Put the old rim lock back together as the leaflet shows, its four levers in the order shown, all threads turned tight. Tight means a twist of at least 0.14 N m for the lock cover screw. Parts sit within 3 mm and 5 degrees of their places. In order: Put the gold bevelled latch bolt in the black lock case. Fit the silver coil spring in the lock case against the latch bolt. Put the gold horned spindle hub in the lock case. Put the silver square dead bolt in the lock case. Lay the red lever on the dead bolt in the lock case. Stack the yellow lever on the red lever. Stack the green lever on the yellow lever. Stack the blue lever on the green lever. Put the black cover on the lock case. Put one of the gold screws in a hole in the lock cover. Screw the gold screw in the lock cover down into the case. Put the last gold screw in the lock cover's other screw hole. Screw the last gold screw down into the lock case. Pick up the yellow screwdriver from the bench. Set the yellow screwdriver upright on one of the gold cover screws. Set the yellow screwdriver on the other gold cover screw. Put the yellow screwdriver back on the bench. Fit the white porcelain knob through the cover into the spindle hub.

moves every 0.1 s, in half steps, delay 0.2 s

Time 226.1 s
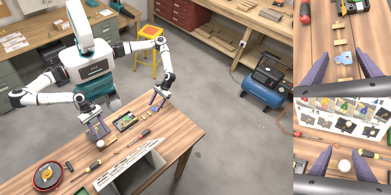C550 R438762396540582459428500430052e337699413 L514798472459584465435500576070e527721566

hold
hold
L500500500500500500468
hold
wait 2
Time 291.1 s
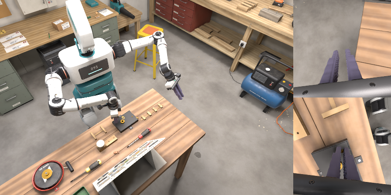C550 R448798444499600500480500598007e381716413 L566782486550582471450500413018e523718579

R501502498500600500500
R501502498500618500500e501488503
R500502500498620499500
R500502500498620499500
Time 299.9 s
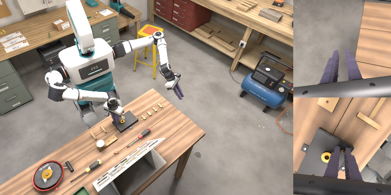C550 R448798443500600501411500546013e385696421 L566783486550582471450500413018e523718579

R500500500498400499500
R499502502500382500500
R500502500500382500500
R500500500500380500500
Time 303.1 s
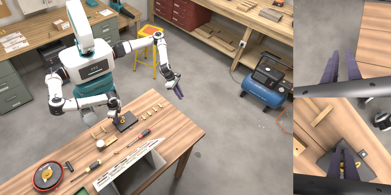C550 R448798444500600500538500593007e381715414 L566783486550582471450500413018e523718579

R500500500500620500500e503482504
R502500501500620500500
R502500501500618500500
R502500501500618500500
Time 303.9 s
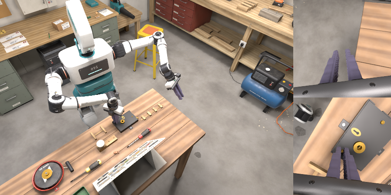C550 R448799443499600501575501434008e382711415 L566783486550582471450500413018e523718579

R503500499500620500500
R503498499501620498500
R503498499498620499500
R503498499498620499500e507480508
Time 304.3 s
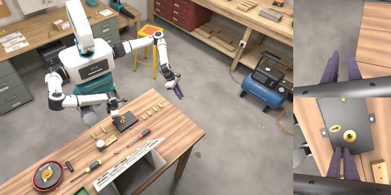C550 R448799444500600501495501400008e382707416 L566782486550582471450500413018e523718579

R503498499498618499500
R504498497498618499500
R504498497498620499500e507474513
R504498497498620499500
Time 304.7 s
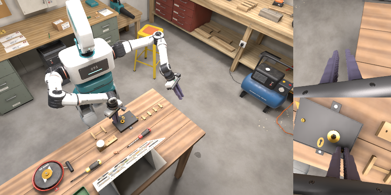C550 R448799444499600501426500432008e383704417 L566782486550582471450500413018e523718579

R504498497498620499500
R504498497498620499500
R504498497498612499510
R504498497498570499505
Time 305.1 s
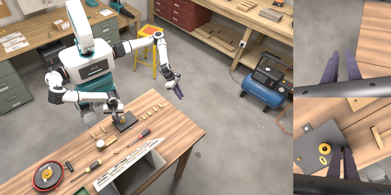C550 R448799444500600500403499526008e385699420 L566782486550582471450500413018e523718579

R504498497500526500500
hold
hold
R497500501
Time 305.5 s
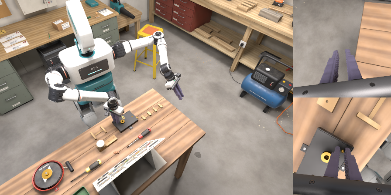C550 R449798443500600501411499546015e385697421 L566783486550582471450500413018e523718579

R500500500498490499500
R500502500500450500500
R499502502500406500500e494516490
R498502499500384500500
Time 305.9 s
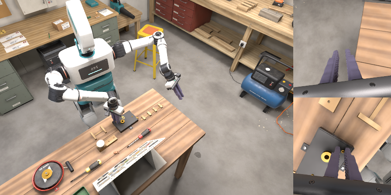C550 R449799444500600500402500522013e385698420 L566783486550582471450500413018e523718579

R500500500500380500500
R500500500500380500500
R500500500500382500500e493514492
R500502500500382500500
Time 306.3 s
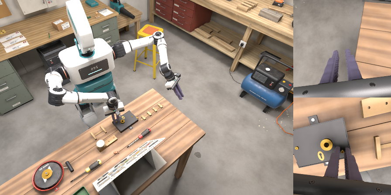C550 R449799444500600500416500446013e384703418 L566783486550582471450500413018e523718579

R500500500500380500500
R500500500500380500500
R500500500500380500500
R500502500502382501500
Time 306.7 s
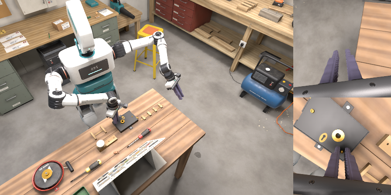C550 R449799444500600500489500401013e383707416 L566783486550582471450500413018e523718579

R500500500502382501500e497510496
R498500499500380500500
R500500500500380500500
R500500500500382500500
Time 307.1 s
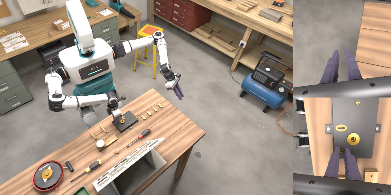C550 R448799443500600500571500429013e382710415 L566783486550582471450500413018e523718579

R500500500500382500500
R502500501500380500500e501510498
R500500500500380500500
R500500500500380500500
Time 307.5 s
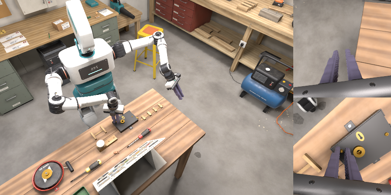C550 R449799443500600500598500522013e382713414 L566782486550582471450500413018e523718579

R500500500500380500500
R500500500500382500500e498502499
R500500500500382500500
R500500500500380500500
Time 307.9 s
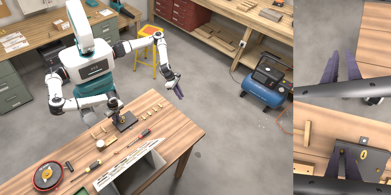C550 R449799443500600500553500585013e381715414 L566783486550582471450500413018e523718579

R498502499500388500487
R500500500500430500500
hold
hold
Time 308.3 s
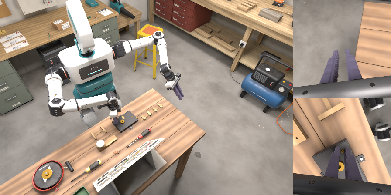C550 R448799443500600501482499598013e381717413 L566783486550582471450500413018e523718579

R501500498500500500500
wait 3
R500500500500550500500
R500500500500600500500e501486503
R500500500499618502500
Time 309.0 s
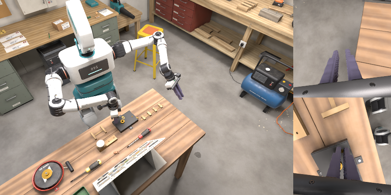C550 R449799444500600501495499600008e381717413 L566783486550582471450500413018e523718579

R500500500499618502500
R500500500500620500500
R500500500498620499500
R500500500500620500500
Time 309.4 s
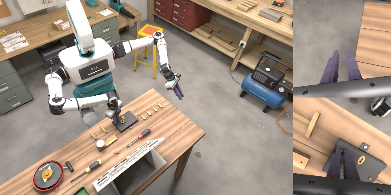C550 R448799443499600500566500575007e381714414 L566783486550582471450500413018e523718579

R502500501500620500500e501486503
R502500501500620500500
R502500501498618499500
R502500501499618497500
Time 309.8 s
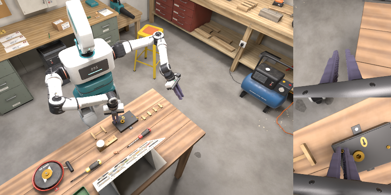C550 R448799443499600500600501495007e382712414 L566782485550582471450500413018e523718579

R503500502501620498500e503486504
R503500502501620498500
R504500500498620499500
R504500500498620499500
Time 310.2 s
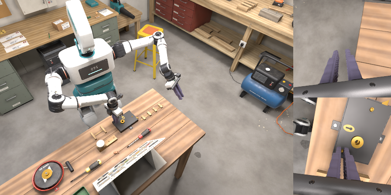C550 R448799443499600501549501413007e382709415 L566782486550582471450500413018e523718579

R504500500499620497500e503482506
R504498500499620497500
R505498498501620498500
R505498498500618500500e504478509
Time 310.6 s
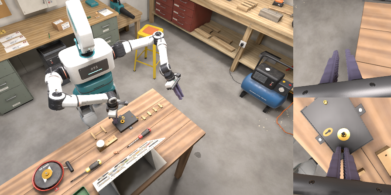C550 R448799444500600500473500404007e383706416 L566782486550582471450500413018e523718579

R504498497498618499500
R504498497498620499500
R504498497498620499500
R504498497498620499500
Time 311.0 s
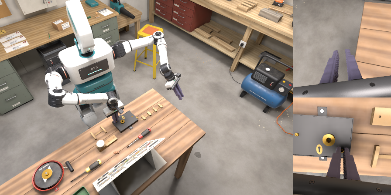C550 R448799444500600501404500471007e384702418 L566783486550582471450500413018e523718579

R504498497498612499510
R502498497498570499506
R502498497500526500500
hold
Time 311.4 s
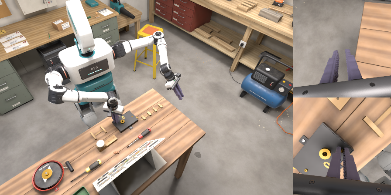C550 R448799444500600501409500541007e385698420 L566782486550582471450500413018e523718579

R500500500500492500500
R500500500498450499500e500500500
R500500500500404500500
R500500500500384500500
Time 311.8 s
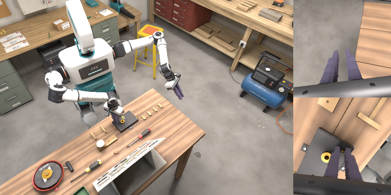C550 R449799443500600500405500532013e385698420 L566783486550582471450500413018e523718579

R498502499500382500500
R499500502500380500500
R500500500500380500500
R500500500500382500500
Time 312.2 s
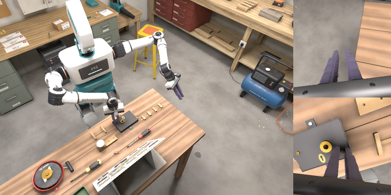C550 R448799443500600501410500457013e383703417 L566783486550582471450500413018e523718579

R500502500500382500500e497514494
R500500500500380500500
R500500500500380500500
R500500500500380500500
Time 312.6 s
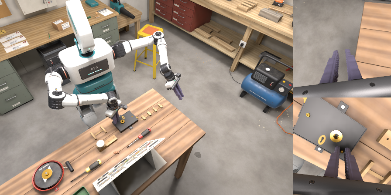C550 R448799443500600500478500403013e383707416 L566782486550582471450500413018e523718579

R500500500500380500500
R500500500500382500500e499512497
R500500500500382500500
R500502500500380500500
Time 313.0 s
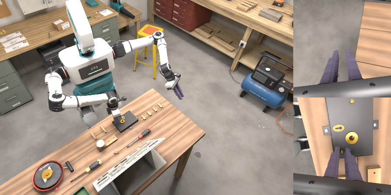C550 R449799443500600500563500422013e382710415 L566783486550582471450500413018e523718579

R499500502502380501500
R500500500502382501500e497504498
R500500500500382500500
R500500500500380500500
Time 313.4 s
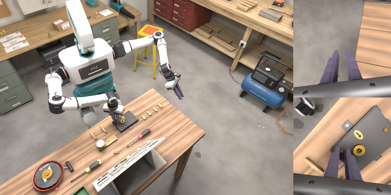C550 R448799443500600501599500511013e382713414 L566783486550582471450500413018e523718579

R500500500500380500500
R501500498500380500500
R500500500500380500500
R500500500500382500500e500502500
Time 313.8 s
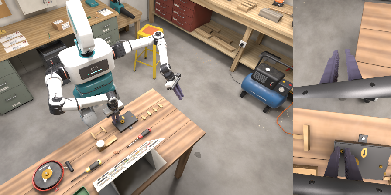C550 R449799443500600500553500585013e381716413 L566782486550582471450500413018e523718579

R500500500500390500487
R500500500500430500500
R500500500500474500500
hold
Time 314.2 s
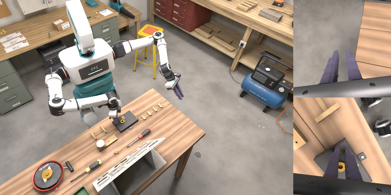C550 R449799444500600501482499598008e381717413 L566783486550582471450500413018e523718579

R500500500498510499500
R500500500498550499500
R498500499500594500500
R500500500502614501500
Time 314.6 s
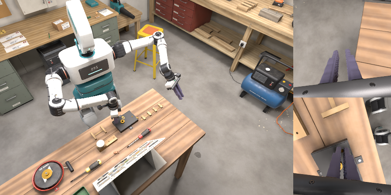C550 R449799444500600500487500599007e381716413 L566783486550582471450500413018e523718579

R500500500502618501500e505490503
R500500500500618500500
R500500500500618500500
R500500500500618500500
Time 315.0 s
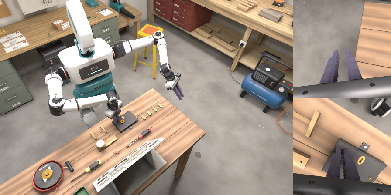C550 R448799443500600500566500575007e381715414 L566782485550582471450500413018e523718579

R501500503500618500500e503488504
R502500501500618500500
R502500501500618500500
R502500501500620500500e504486505
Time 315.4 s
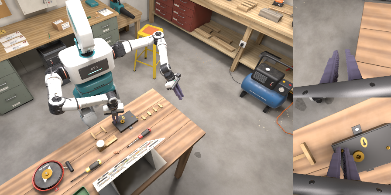C550 R448799443499600500600501497007e382713414 L566783486550582471450500413018e523718579

R503500502500620500500
R503500502498618499500
R504500500499618497500e502482505
R504500500499618497500
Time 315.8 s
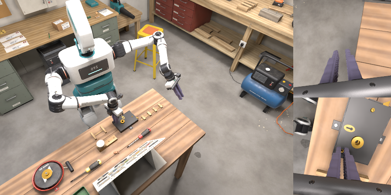C550 R448799443499600500551501414007e382710415 L566782486550582471450500413018e523718579

R504500500499618497500
R504500500498618499500
R505498498498618499500
R505498498498618499500e504476509
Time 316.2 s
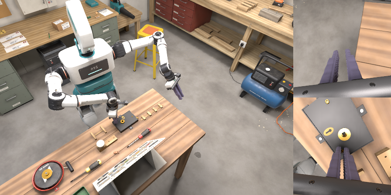C550 R448799444499600501477500403007e383706416 L566782486550582471450500413018e523718579

R504498497499620497500
R504498497498620499500
R504498497498618499500
R504498497498618499500
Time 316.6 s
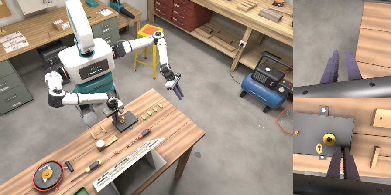C550 R448799444500600501410500457007e384702418 L566782486550582471450500413018e523718579

R504498497498618499500e507472516
R502498497498618499500
R502498497500610500510
R502498497500570500505
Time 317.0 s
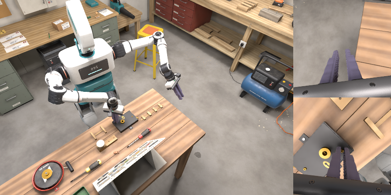C550 R448799444500600500410500543007e385697421 L566783486550582471450500413018e523718579

hold
R502498497498504499500
hold
hold
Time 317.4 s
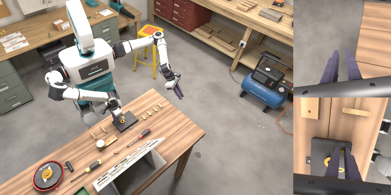C550 R449799443500600501435500576013e386695422 L566782486550582471450500413018e523718579

R500502500500450500500
R499502502500402500500
R500502500500384500500
R500502500500382500500
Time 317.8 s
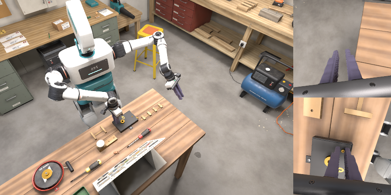C550 R449799444500600500418500558013e385698420 L566783486550582471450500413018e523718579

R500500500500382500500
R500500500500382500500e497512494
R500500500500382500500
R500500500498382499500
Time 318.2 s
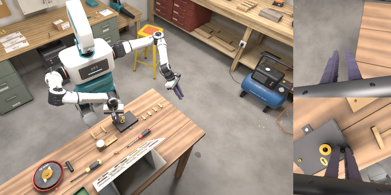C550 R449799444500600501404500473012e384702418 L566783486550582471450500413018e523718579

R498500499500382500500
R500500500500382500500
R500500500500382500500
R499500502500382500500
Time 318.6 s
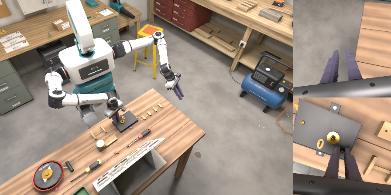C550 R448799443500600500460500408012e383707416 L566783486550582471450500413018e523718579

R500500500500382500500
R500502500500382500500e497510496
R500500500500382500500
R500500500500382500500
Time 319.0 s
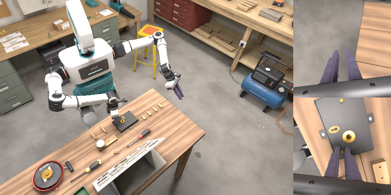C550 R448799443500600500555500417012e382710415 L566783486550582471450500413018e523718579

R500500500502382501500
R500500500502382501500
R500500500500382500500e498504499
R500500500500382500500
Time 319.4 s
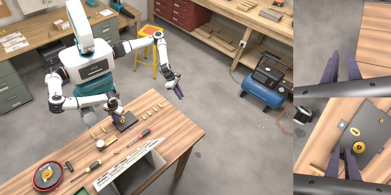C550 R449799443500600501600500490012e381713414 L566783486550582471450500413018e523718579

R500500500500382500500
R500502500500382500500
R500500500500382500500
R500500500500382500500e500502500
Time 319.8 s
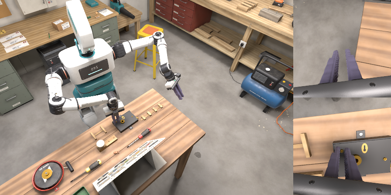C550 R449799443500600501578500563012e381715414 L566783486550582471450500413018e523718579

R500500500500382500500
R500500500500388500487
R500500500500430500500
R500500500500476500500
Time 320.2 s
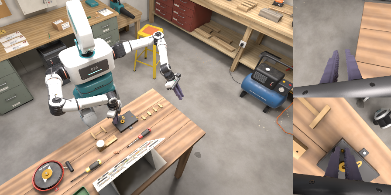C550 R448799444500600500491499600012e381717413 L566783486550582471450500413018e523718579

hold
R500500500500508500500
R500500500500550500500
R500500500500594500500
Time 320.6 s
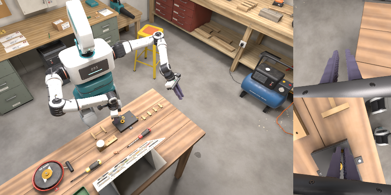C550 R448799444500600501481499598007e381717413 L566783486550582471450500413018e523718579

R500500500500614500500
R500500500500618500500e501484503
R500500500500618500500
R500500500500618500500
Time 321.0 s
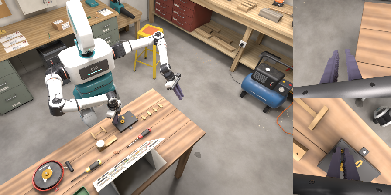C550 R448799443500600501557500582007e381715414 L566783486550582471450500413018e523718579

R500500500500618500500
R502500501500618500500
R502500501500618500500
R502500501500620500500e503482504
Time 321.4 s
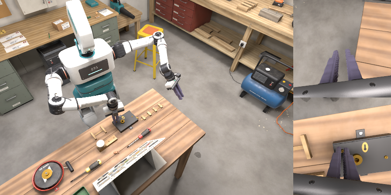C550 R448799443500600500598500519007e381713414 L566783486550582471450500413018e523718579

R502500501500620500500
R503500502500618500500
R503500502500618500500
R504498500499618497500
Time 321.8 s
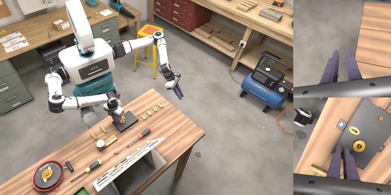C550 R448799443499600500576501436007e382710415 L566782486550582471450500413018e523718579

R504498500499618497500
R504498500499618497500e503480506
R504498500498618499500
R505498498498620499500
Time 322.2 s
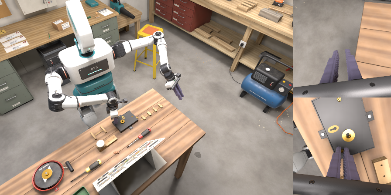C550 R448799444499600501499501400007e382708416 L566782486550582471450500413018e523718579

R505498498499620497500
R504498497499618497500e504478509
R504498497498618499500
R504498497500618500500
